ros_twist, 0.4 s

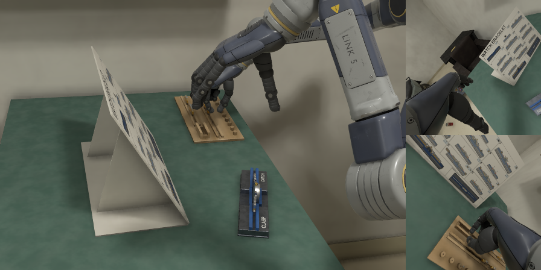R 542 -240 82, 6 -12 -99, 90 43 0, 1, tips 15 34 123, 16 57 124, 7 44 73, -10 40 65, -22 39 59. L 437 321 342, 0 0 -100, -100 0 0, 96, tips 15 12 123, 21 -106 124, 4 -106 125, -13 -107 122, -28 -104 102. Base. Camera 370 1132 676, 13 -89 -44, -99 -16 3

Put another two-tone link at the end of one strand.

right_twist: {linear: {x: 0.075, y: -0.221, z: -0.002}, angular: {x: -0.05, y: -0.01, z: -0.09}}
right_gripper: {position: 0.007}
right_thumb: {thumb_x: -0.001, thumb_y: -0.021, thumb_z: 0.008}
right_index: {index_x: -0.003, index_y: 0.027, index_z: 0.008}
right_middle: {middle_x: 0.000, middle_y: 0.000, middle_z: 0.005}
right_ring: {ring_x: 0.000, ring_y: 0.000, ring_z: 0.008}
right_little: {little_x: 0.000, little_y: 0.000, little_z: 0.004}
left_twist: {linear: {x: 0.000, y: -0.001, z: 0.000}, angular: {x: 0.00, y: 0.00, z: 0.00}}
left_gripper: {position: 0.096}
left_thumb: {thumb_x: 0.000, thumb_y: 0.000, thumb_z: 0.000}
left_index: {index_x: 0.000, index_y: 0.000, index_z: 0.000}
left_middle: {middle_x: 0.000, middle_y: 0.000, middle_z: 0.000}
left_ring: {ring_x: 0.000, ring_y: 0.000, ring_z: 0.000}
left_little: {little_x: 0.000, little_y: 0.000, little_z: 0.000}
cmd_vel: {linear: {x: 0.000, y: 0.000}, angular: {z: 0.000}}
